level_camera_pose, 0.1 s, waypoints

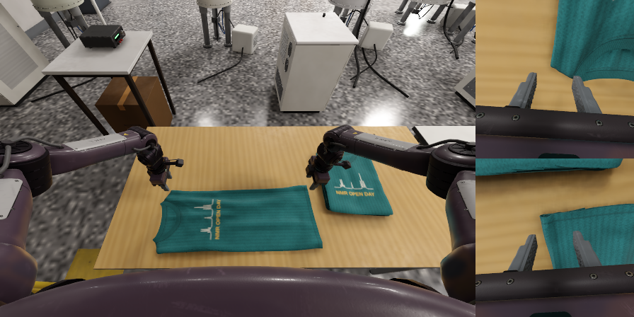R 320 729 394, 0 100 0, 0 0 -100, 50. L -306 732 390, -1 100 0, 1 0 -100, 50. Base. Head 0 54. Camera 831, 0 82 58, 100 0 0
R580682348500600500500500400050 L424683347499600500501500400050 B500500500 E500500

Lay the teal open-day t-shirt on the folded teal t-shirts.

L423683347499600500501500400050 E503500
